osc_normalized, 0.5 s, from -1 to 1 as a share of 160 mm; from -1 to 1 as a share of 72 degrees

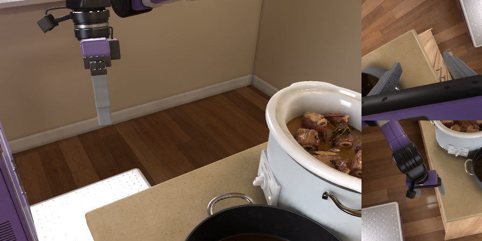R 16 -535 198, -7 -22 -97, 23 95 -23, 91. Camera -137 -1113 562, 41 72 -56, 87 -50 1

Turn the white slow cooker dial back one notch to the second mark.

[0.279, -0.242, -0.152, -0.162, 0.078, 0.425, -0.36]
